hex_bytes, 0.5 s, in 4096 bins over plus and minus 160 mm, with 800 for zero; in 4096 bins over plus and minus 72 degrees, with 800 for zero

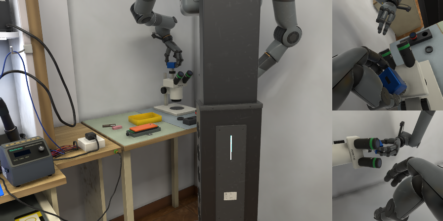R 224 216 1510, 19 38 90, -61 -68 41, 60, tips 16 8 124, 27 85 125, 6 85 125, -13 40 66. L 34 136 1688, -12 99 8, -84 -14 53, 47, tips 18 -15 124, 27 -80 124, 6 -77 125, -13 -42 57. Base. Camera 1178, -1 24 97, 100 2 0

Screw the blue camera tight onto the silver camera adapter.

8008008008008008005F88008008008008008008008008008008008008017F97FF7F984A5AD4137F489D801811762801800731803801809845800800800
